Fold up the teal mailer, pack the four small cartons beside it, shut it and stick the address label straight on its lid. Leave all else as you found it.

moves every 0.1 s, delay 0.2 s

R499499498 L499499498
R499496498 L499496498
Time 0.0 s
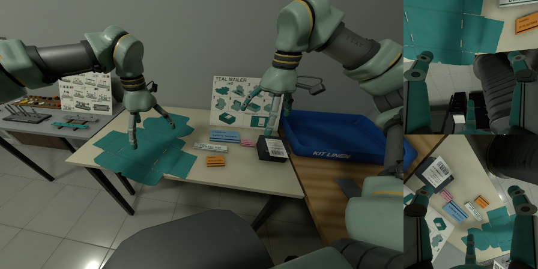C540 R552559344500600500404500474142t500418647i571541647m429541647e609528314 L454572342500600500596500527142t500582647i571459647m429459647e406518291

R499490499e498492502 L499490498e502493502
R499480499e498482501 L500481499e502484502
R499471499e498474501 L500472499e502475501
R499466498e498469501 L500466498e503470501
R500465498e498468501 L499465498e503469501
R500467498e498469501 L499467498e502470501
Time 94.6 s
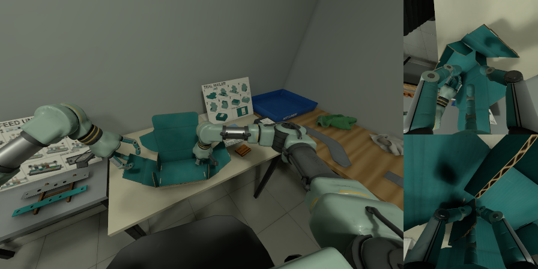C540 R498641364487597518402489485000t500494644i502507645m493504646e573574334 L427603334540588524411533531041t500528646i524486647m475486646e369575259

L434525487510497478500
L457516492507497486500
Rm536479463 L480507496
hold
hold
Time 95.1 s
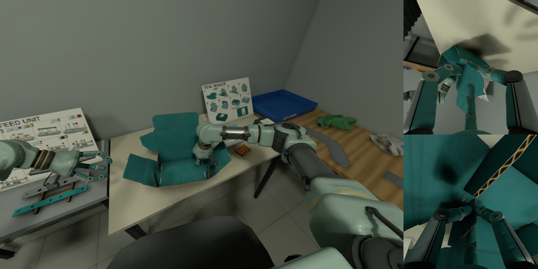C540 R498642365487597518402490485000t500494644i502507645m493504646e574575334 L403611329563569535423553535041t500528646i524486647m475486646e365585239

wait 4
L502498499
hold
L502498499
hold
hold
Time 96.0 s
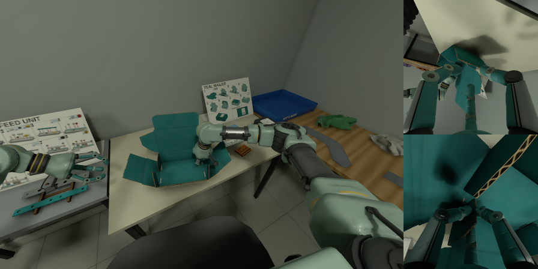C540 R498642365487598518402489485000t500494644i502507645m493504646e573575334 L402612329563568536423553535041t500528646i524486647m475486646e365585238

Lt500485500i515491500m491495500
Li521488503
Li521488502
Li520488500
Li517490499
Li514492499
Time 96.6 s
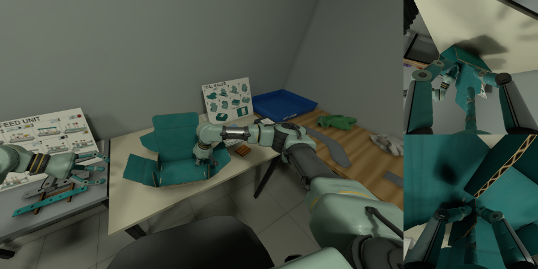C540 R498642365487598518402489485000t500494644i502507645m493504646e573575334 L402612329563568536423553535055t500514646i547473649m467481647e365585238

Li510494499
Li509495499
Li508496499
Li507496499
hold
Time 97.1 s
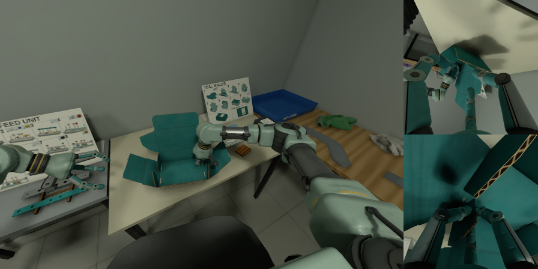C540 R498642365487598518402489485000t500494644i502507645m493504646e573575334 L402612329563568536423553535069t500513646i565462648m466481647e365585238

hold
L499517500
L498535500500501499500
L497550500
L498556500500501498500
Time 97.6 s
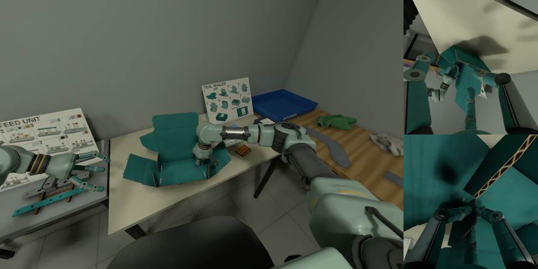C540 R498642365487597518402489485000t500494644i502507645m493504646e573575334 L401616329564568536423553535072t500513646i569460647m466481647e365587238

L506555501501500497500
L517551503501500496500
L534538505503498494500
L548523507504497493500
L556508507506496492500
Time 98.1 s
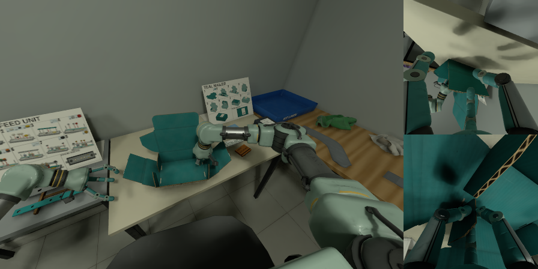C540 R498642365487598518402490485000t500494644i502507645m493504646e573575334 L405636330567565536426556536072t500513646i569460647m466481647e371599238

L558498507506496492500
L554492507506495493500
L549488506506495493500
L543486506505495494500
L538485504505495494500m499499500
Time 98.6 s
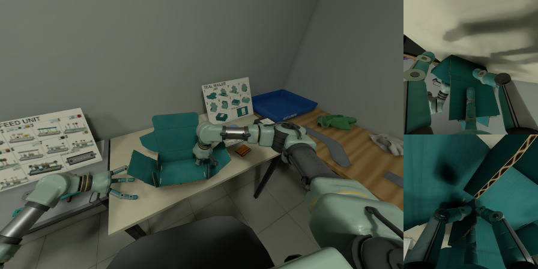C540 R498642365487598518402489485000t500494644i502507645m493504646e573575334 L426637334571555545430561537072t500513646i569460647m466481647e377608237

L534486504505495494500
L530489503505495494500m499498500
L527492503504496496500m499497501
L525494503503496498500m498497501
L523497503501497501500m498497501
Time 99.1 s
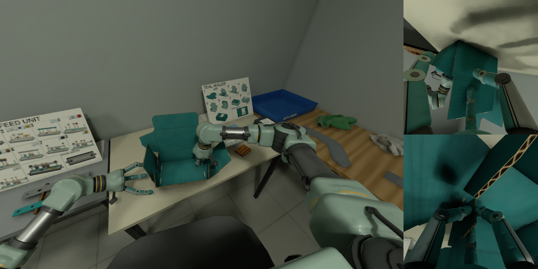C540 R498642365487598518402489485000t500494644i502507645m493504646e573575334 L438633336571547552432564536072t500513646i569460647m466481646e380612236

L522499503499498504500
L519500503498499507500
L516500502497499509500m499499500
L512501501m500500499
Lm500500499
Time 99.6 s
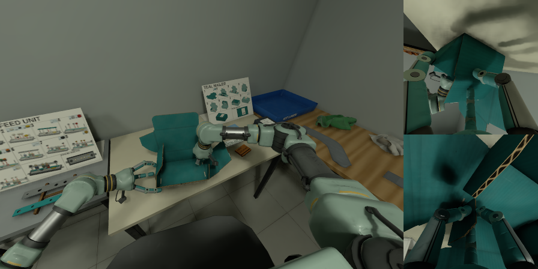C540 R498642365487597518402490485000t500494644i502507645m493504646e573575334 L446632337567550555428560534073t500513646i569460647m465480647e383614240

hold
Lm501499501
L502500500499500501500m502498502
Lm503498503
Lm503497503
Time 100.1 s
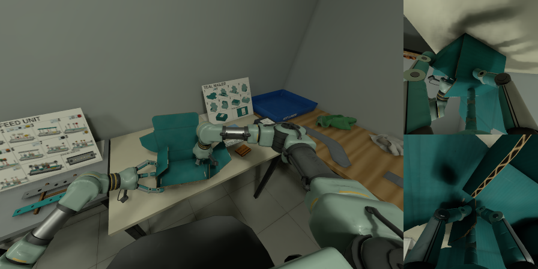C540 R498642365487597518402490485000t500494644i502507645m493504646e573575334 L447632337565552555426558533073t500513646i569460647m465481646e383614241

Lm502496503
hold
Lm500496499
Lm500498497
Li496502499m498499496
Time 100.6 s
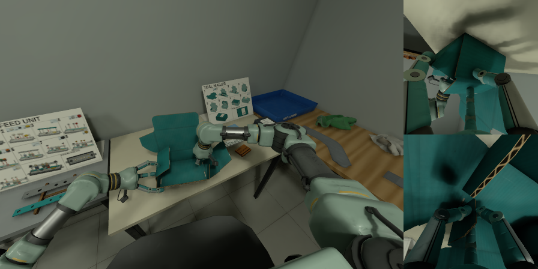C540 R498642365487597518402490485000t500494644i502507645m493504646e573575334 L447632337565553555425558532073t500513646i569460647m466479649e383614241

Li489506502m500501498
Li479512505m501502500
Li479513504m503503502
L501500500i479513502m505505502
Li479513500m506505502
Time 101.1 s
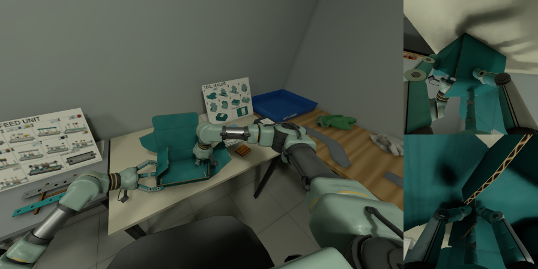C540 R498642365487597518402489485000t500494644i502507645m493504646e573575334 L448632337565553555426558532062t500513646i553469650m464479646e383614241

Li479513498m507506501
Li479513497
Li479512496m508504498
hold
hold
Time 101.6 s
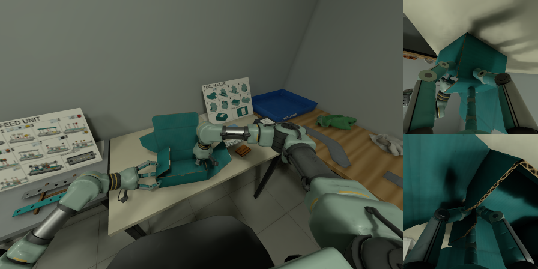C540 R498642365487597518402489485000t500494644i502507645m493504646e573575335 L448632337565553555426558532044t500514647i532482650m465482649e383614241

Lm500496497
L501501500499500504500t500498500m499493496
L503501501496499511500m499491496
L504500501494499518500t500497499m502491497
L505500501492498523500m504494500
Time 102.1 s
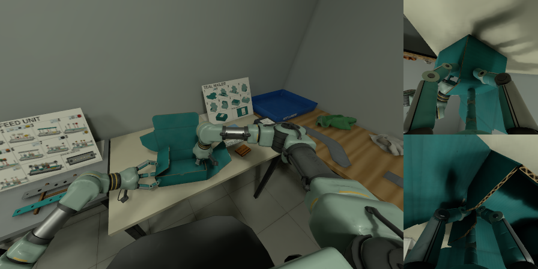C540 R498642365487597518402490485000t500494644i502507645m493504646e573575334 L448633337563555554424556531044t500514647i529483650m464478644e383613242

L506501502492497525500m507499504
L506502502492496526500
L505503503492495526500
L505505503492495526500
L505506504492495526500
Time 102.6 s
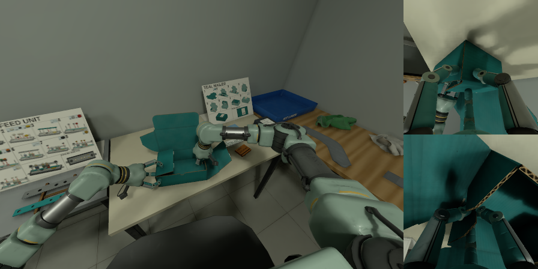C540 R498642365487597518402490485000t500494644i502507645m493504646e573575335 L449633337541577549409534523041t500514647i525482648m467475647e383606256

L505508504491494526500t500499500m497509499
L504510504491494526500m495514498
L503511504491494525500m495516496
L503512503492494523500t500496498m498516496
L502514503494494520500t500493496m503511497
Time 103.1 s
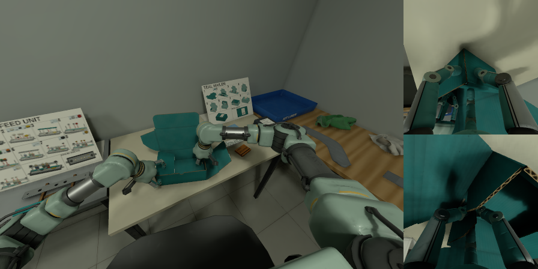C540 R498642365487597518402490485000t500494644i502507645m493504646e573575335 L449635338510591541401504515041t500516648i523486647m461483646e390599273

L501516502495495517500t500490495m510505500
L501516502496496513500
L501515501496498509500t500497500m506487503
L501511501t500497500m505484503e511506505
Lt500495501m503482503
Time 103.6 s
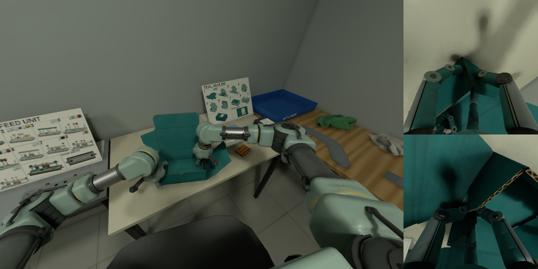C540 R498642365487597518402490485000t500494644i502507645m493504646e573575335 L449640338488593535402484510037t500515647i524487647m465486646e397596282

Lt500493499m502485501
Lt500490497m501496500
Lt500489495m499509499
hold
Lt500498497m510519499
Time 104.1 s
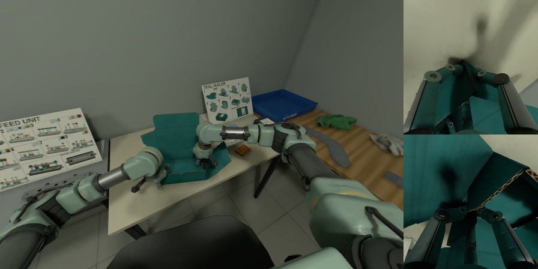C540 R498642365487597518402490485000t500494644i502507645m493504646e573575335 L449641338486593534402482509042t500514648i523488647m467468648e398597283

Lt500498495m504513503
Lt500497494m502509504
Lt500494494i495501499m499502503
Lt500491495i495501499m499499501
Lt500488497i495502499m500499500
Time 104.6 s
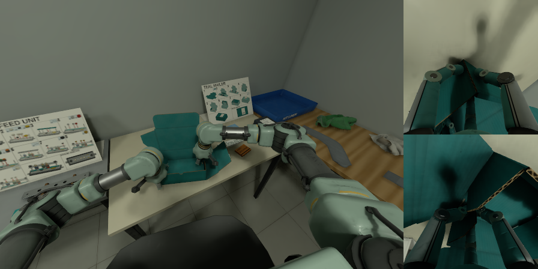C540 R498642365487597518402490485000t500494644i502507645m493504646e573575334 L449641338486593533402482510037t500517645i523489647m469481651e399597282

Lt500485499i496502500m502501500
hold
hold
Lt500500498
Lt500501497
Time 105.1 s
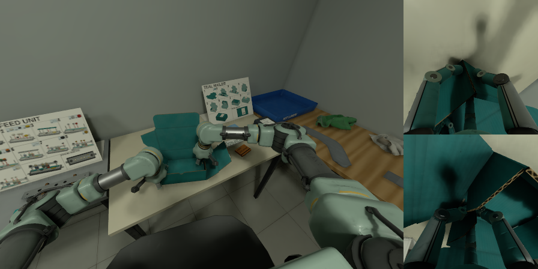C540 R498642365487597518402490485000t500494644i502507645m493504646e573575334 L449641338486593534402482509036t500513648i523487648m468478652e399597283

Lt500501495
Lt500498494m502504500
Lt500494495m503504501
Lt500489497i496500500
hold
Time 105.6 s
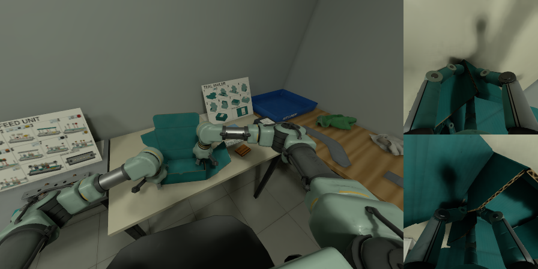C540 R498642365487597518402490485000t500494644i502507645m493504646e573575334 L449641338486593533402482510037t500518644i523490647m468481652e399597282

hold
hold
L502501500t500496498i488506495m527516489
L504501500t500484491i472515484m543526475
Lt500473482i460521470m550530462
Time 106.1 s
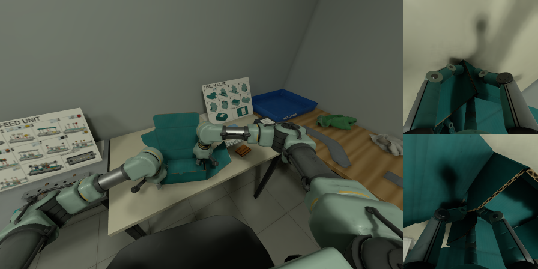C540 R498642365487597518402490485000t500494644i502507645m493504646e573575334 L449641338486593533402482510032t500515646i522489648m473484652e399597282

L503500501t500468477i459522465m531519474
Lt501467476i463522467m513513489
Lt501467475m510513491
Lt501468477i464523467m508514493
Lt501467476i464524467m507514493
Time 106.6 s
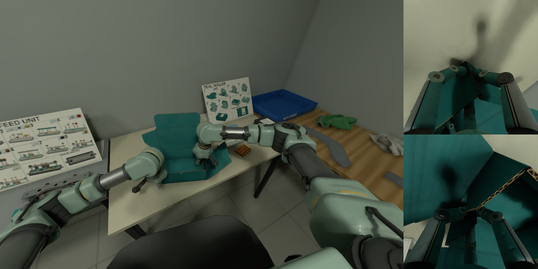C540 R499642365487598518402490485000t500494644i501507645m493503646e573574334 L450642338486593533402482510010t500515645i517493646m500495641e399597283

Lt502467475i465524466
Lt502467475i465524466m506515493
Lt502467475i466524466m504515494
Lt502467475i466522467m503515495
Rt500521486i475481475m530483474 Lt503467475i466521468m502515496
Rt500508496i491492493m512494493 Lt503467474i468516473m503516495
Rt500499500i501500500m500501500 Lt503466473i471512477m505518492
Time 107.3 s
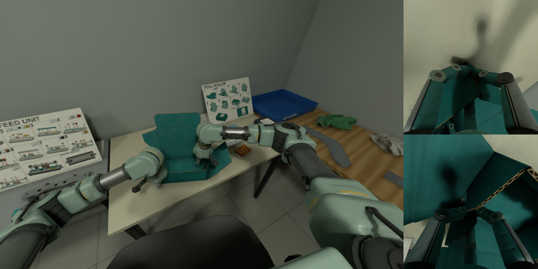C540 R499642365487598518402490485000t500493644i500508645m492503646e573574334 L450642338486594533402482510008t500514645i514504640m496495643e399597283

Rt500498500i503500500m499501500 Lt503466472
Rt500497500i504500500m498502500 Lt503466473m505519492
Rt500497499i504500500m498502499 Lt503466472m506520491
Rt500490501i514503501m494505500 Lt503466472m506521490
Rt500488501i516504501m494505500 Lt503468474i475512480m503520492
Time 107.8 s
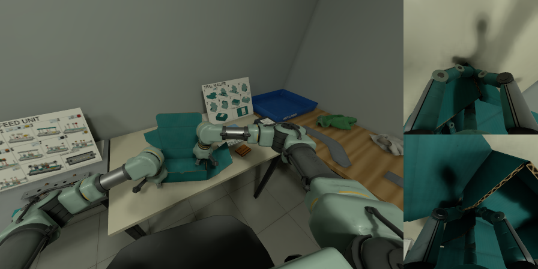C540 R498643364487598517402489485006t500489645i503510645m489504647e573575334 L450642338486593533402482510007t500513644i513504641m495494644e399597282

Rt500490502i513501501 Lt502474481i483510487m501516495
Rt500497501i505499501 Lt502474482i484509489m501515496
Lt502473481
Lt502473480i485509489m501516495
R500498499 Lt502473480
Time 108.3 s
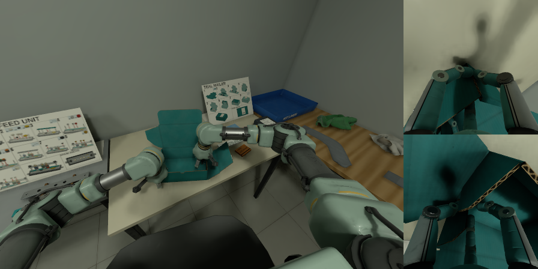C540 R498643364487598517402489485026t500477646i518511646m483509646e573575334 L450641338487593533402482510007t500513644i512503641m494494644e399597282

R500496499 Lt502473481i485509490
R500492499 Lt502473480m501517495
R500484499 Lt502473480
R500475499 Lt502473480i486509490
R500464499 Lt502473480
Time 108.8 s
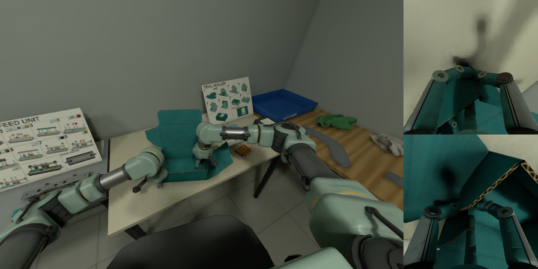C540 R498642364487598517402489485025t500478647i517510647m483509646e573574334 L450642338486593533402482510007t500513644i512503641m494494644e399597282

R500457498 Lt502473480
R500464498 Lt502473480
Lt502473480
Lt502473480
Rt500501500 Lt502473481i486509491
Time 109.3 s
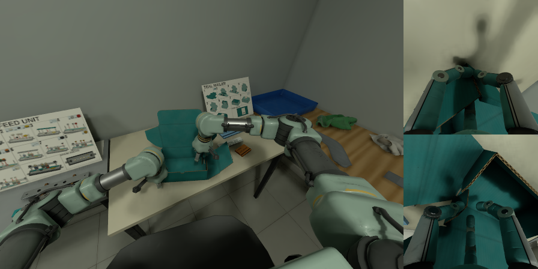C540 R498629364486598517402489485025t500478647i517510647m483509646e574566335 L450641338486593533402482510007t500512644i512503641m494494644e399597282

Rt500502500 Lt502473480m502518494
Lt502473480
R500498499 Lt502473480i487508491
Lt502473480
R501498499 Lt502473480
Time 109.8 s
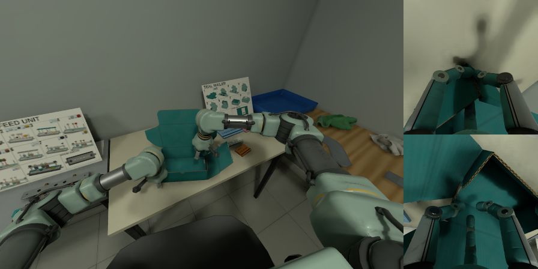C540 R498628364487598517402489485024t500480647i517510647m483509646e574565335 L450641338486593533402482510007t500513644i512503641m494494644e399597282

R501498499 Lt502473480
Lt502473480
Lt502473480
Lt502473480
Lt502473480
Lt502473480
Lt502473480
R492492498500500505500t500505500i495497500m504498500 Lt502473480i487508492
R478481496500500513500 Lt502473480
R463472494500500519500t500505500i495497500m504498500 Lt502473480m502519494
R453469493500500521500t500505500i495497500m505498500 Lt502473480
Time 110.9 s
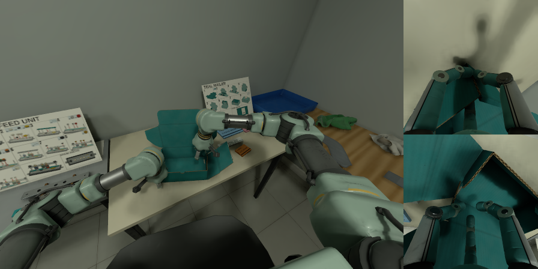C540 R497627364484597517402487485020t500482647i515509647m484509647e574565335 L450642338486593533402482510007t500512644i512503641m494494644e399597282

R445474494500500518500t500505500i495497500m504498500 Lt502473480
R440485494500500512500t500505500i495497500m504498500 Lt502473480
R437494496500500507500t500505500i495497499m505497500 Lt502473480
R435500496t500505500i495497499 Lt502473480
R437503496t500505500i496497500m505497500 Lt502473480i488508492
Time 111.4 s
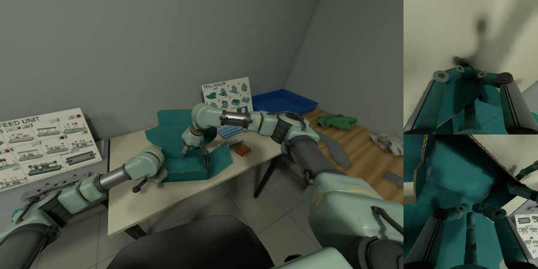C540 R477618362463591516408465485005t500490647i508505647m490506647e565567337 L450641338486593533402482510007t500512644i512503641m494494644e399597282

R440507496t500504498i495497497m505497497 Lt502473480
R451511497t500505498i494496497m506496497 Lt502473480
R465516497t500505497i493496496m507496496 Lt502473480
R480516498t500505498 Lt502473480
Lt502473480
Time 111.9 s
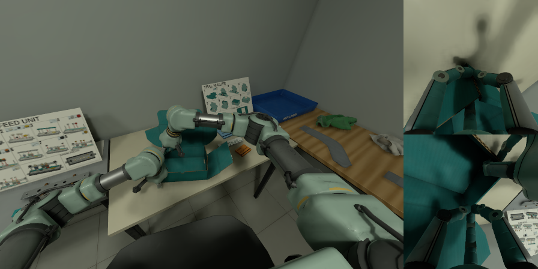C540 R454620361461591516408464485000t500493647i506504647m493504647e545569337 L450641338487593533402482510006t500512644i512503641m494494644e400597282

Lt502473480
Lt502473480
Lt502473480
Lt502473480
Lt502473480
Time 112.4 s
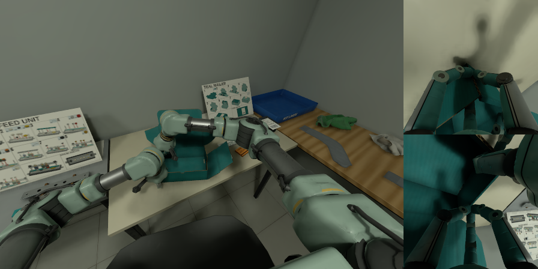C540 R450624360461591516408463485000t500493647i506504647m493504647e542571336 L450641338487593533402482510006t500512644i512503641m494494644e399597282

R500500499i494496497m506496497 Lt502473480
R499501499 Lt502473480
R499504499 Lt502473480
R499506499i494497497 Lt502473480
R500507499 Lt502473480
R500506499 Lt502473480i488507492
R501505499 Lt502473480m502519493
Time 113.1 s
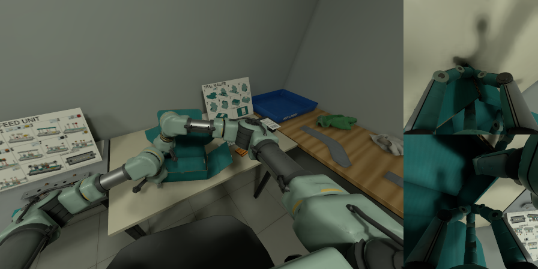C540 R450626360461591516408463485000t500493647i506504648m493504647e542572336 L450641338487593533402482510006t500512644i512503641m494494644e399597282

R501506499t500504498 Lt502473480
R501507499i495497497m506497497 L501500499t502470476i485509489m504522491
R501509499 L501501499t502467473i481511486m506524489
R502511499m506497497 L501502499t503465469i478512483m509526486
R502512500i497497498 L501504499t503467472m509527486
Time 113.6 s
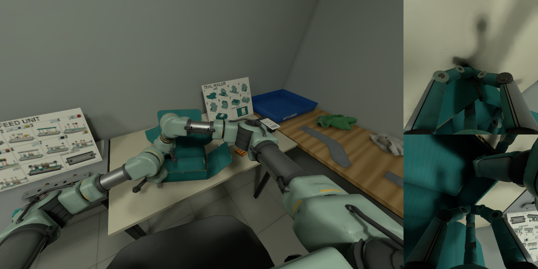C540 R450627361460590516408463485000t500493647i504504646m493504648e542573336 L450642339486593533402482510006t500512644i511503641m493494644e399597283

R502514500m506497496 L500505499t503470475
R502516501t500503498 L500506500t503471476i479512484
R502518500i498496499m505496497 L500507500t503470476m509526486
R502519501t500503498 L500508500t503469475i480512485
R501520501 Lt503469475
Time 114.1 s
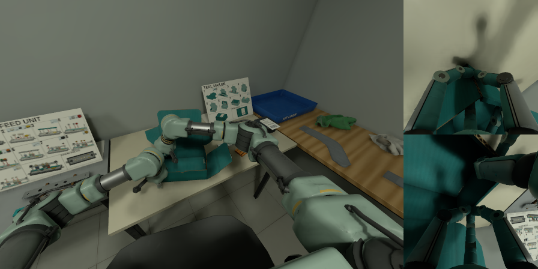C540 R449628361460590517409462484000t500493647i503505645m492504647e542575337 L450642339486593534402482510006t500513643i511503641m493494644e399598283

R501520501i499496499 Lt503470476
Rm505496497 Lt503470477i481512486
Ri499496500 Lt503470476i482512486
Ri499496500 Lt503470476
R501519500i500496500m504495498 Lt503470477m509525487
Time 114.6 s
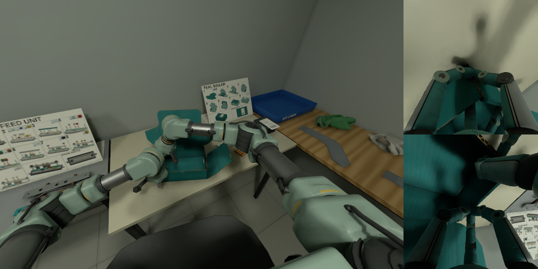C540 R449628362459589518409461484000t500493646i503505644m492505646e542575337 L450642340486593534402482510006t500513643i511504640m493494645e399598284

Lt503470477i482511487
Rt500502498 Lt502470476
Lt502469476
Rt500502499 Lt501483490i491506494m505514494
R502520500 L500506500t500500501i499500500m501500500
R502521500i501496501 L500504500t500502500i501499500m499499500
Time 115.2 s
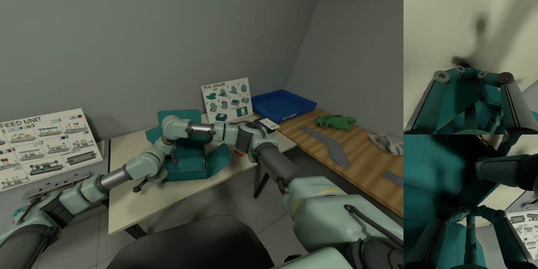C540 R449628362459589518409461484000t500493646i504505643m491505646e542575337 L450642340486593534402482510006t500513643i511504640m493494645e399598284

R502521500t500502499m503495499 L499502500t500502500i503498501m497498500
L500498500t500503499i504497501m496498500
L500494500t500509501i509492503m487494501
L500494500t500515502i515487505m482492502
Ri502496501 L499495501t500511502i513484505m486493501
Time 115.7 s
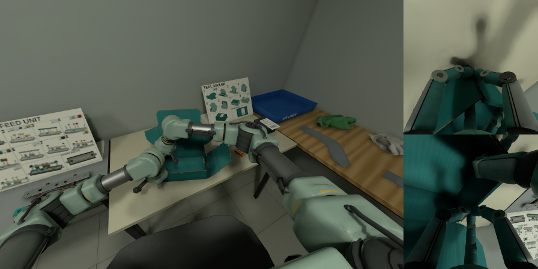C540 R449628362459589518409461484000t500493646i504505643m492506646e542576337 L450642339486593534402482509016t500519644i515501641m488491645e399598284

Rm502495499 L499497501i507489503m492496501
Lt500501501
R502521499 Li500498501
hold
Rm502495499
Ri503496501 Li500499500
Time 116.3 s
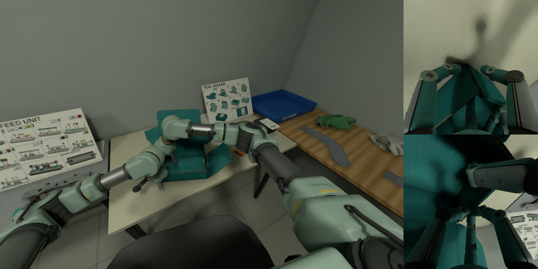C540 R449629362459589518409461484000t500493646i503505643m491506645e542576337 L450641339486593534402482509044t500530647i526486647m474485646e399597284

Rt500501499m501494499 Lt500501500
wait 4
L498500501
Ri504496502
hold
L499501500
